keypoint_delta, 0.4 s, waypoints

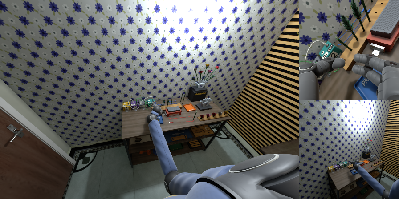R 92 783 825, 13 63 76, 62 55 -56, 18, tips 0 -21 158, 15 20 160, -15 19 160. Base. Head -20 38. Camera 899, 0 62 78, 100 0 0

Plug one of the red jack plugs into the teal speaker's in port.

R606495454488560444461551432t500499500i500501500m500500500 B500500500
